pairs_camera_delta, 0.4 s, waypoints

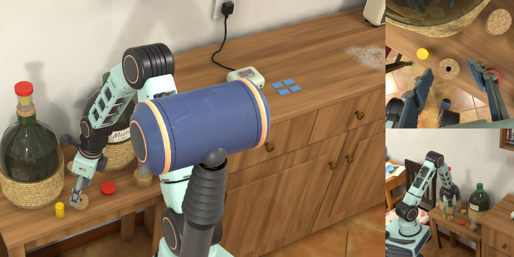R -329 182 1860, -27 67 69, 25 -64 72, 72. Base. Camera 1507, 11 -72 -68

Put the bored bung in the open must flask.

position x=-2 y=+19 z=+14 rotation rx=+0.0 ry=-0.7 rz=-0.6 | base forward=+0 left=+0 turn_left=+0.0
